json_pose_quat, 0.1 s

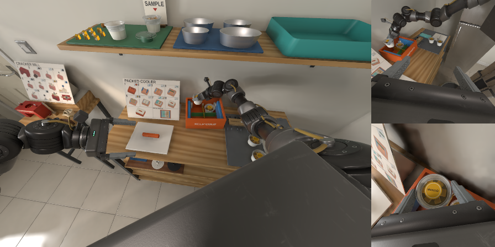R 733 -408 174, 66 22 -72, 32 -95 0, 86. L 401 50 403, -14 -89 -43, -97 21 -13, 110. Base. Camera 119 -31 778, 56 -25 -79, -41 -91 0
{"right": {"position": [0.733, -0.408, 0.174], "rotation": [0.062, -0.915, -0.149, -0.370], "gripper": 0.086}, "left": {"position": [0.401, 0.050, 0.403], "rotation": [0.381, 0.501, -0.680, 0.376], "gripper": 0.110}, "base": [0.000, 0.000, 0.000]}

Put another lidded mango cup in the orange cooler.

{"right": {"position": [0.732, -0.408, 0.166], "rotation": [0.063, -0.914, -0.150, -0.372], "gripper": 0.076}}
